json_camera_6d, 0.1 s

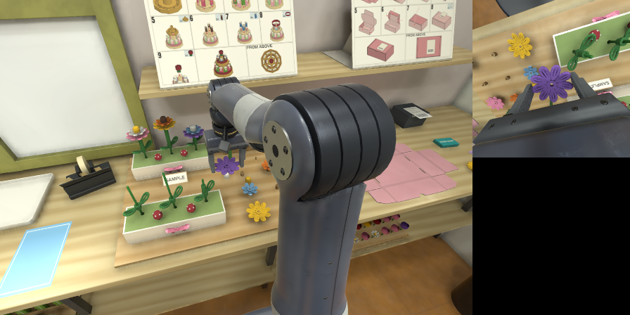R -26 23 660, 0 75 66, -96 18 -21, 76. Base. Head -14 41. Camera 634, 0 -75 -66
{"arm": {"position": [-0.026, 0.023, 0.660], "rotation": [0.279, 0.638, -0.717, -0.960, 0.182, -0.211], "gripper": 0.076}, "base": [0.000, 0.000, 0.000], "head": [-0.247, 0.719]}

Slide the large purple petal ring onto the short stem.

{"arm": {"position": [-0.051, 0.017, 0.643], "rotation": [0.285, 0.640, -0.713, -0.959, 0.182, -0.219], "gripper": 0.072}, "base": [0.000, 0.000, 0.000], "head": [-0.247, 0.719]}
